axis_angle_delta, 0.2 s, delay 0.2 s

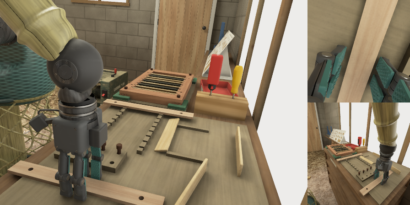R 551 -622 27, 0 0 -100, 20 98 0, 50. Base. Camera 693 -976 344, -3 93 -36, 100 6 7

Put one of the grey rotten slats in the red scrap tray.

position: 0.1 0.2 1.6; rotation: 0.88 -0.46 0.14 0.1; gripper: 1.1
base: 0.0 0.0 0.0
